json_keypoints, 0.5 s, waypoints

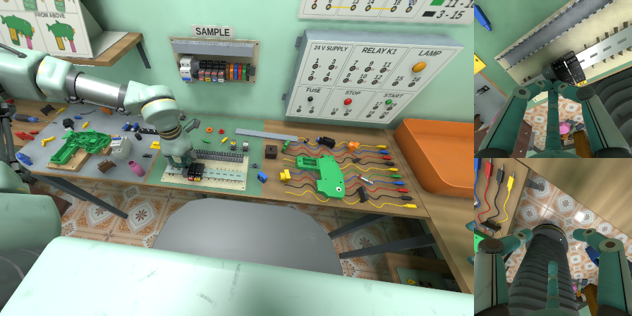R 199 -502 159, 0 0 -100, -100 0 0, 73, tips 0 -45 147, 38 22 147, -38 22 147. L 391 228 66, 1 2 -100, 0 -100 -2, 2, tips 0 9 147, 9 -5 148, -7 -4 147. Base. Head 7 55. Camera 95 7 544, 57 7 -82, 12 -99 0
{"right": {"points": [198.6, -501.8, 278.8, 245.6, -501.7, 158.9, 152.3, -501.7, 158.6], "thumb": [0.0, -45.3, 146.7], "index": [38.4, 22.1, 146.8], "middle": [-38.4, 22.1, 146.8]}, "left": {"points": [389.2, 225.3, 186.1, 390.7, 216.8, 65.9, 390.7, 238.3, 66.3], "thumb": [0.0, 8.5, 147.0], "index": [8.6, -4.7, 147.5], "middle": [-7.0, -3.8, 146.6]}, "base": [0.0, 0.0, 0.000], "head": [0.122, 0.953]}

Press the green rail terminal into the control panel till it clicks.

{"right": {"points": [198.9, -501.5, 278.8, 246.0, -501.6, 158.9, 152.7, -501.6, 158.6], "thumb": [0.0, -45.2, 146.7], "index": [38.5, 22.6, 146.9], "middle": [-38.5, 22.6, 146.9]}, "left": {"points": [389.3, 225.7, 184.4, 390.6, 195.2, 63.8, 390.7, 260.6, 65.0], "thumb": [0.0, 40.4, 146.3], "index": [26.5, -15.2, 146.4], "middle": [-24.6, -14.6, 145.5]}, "base": [0.1, 0.3, 0.000]}
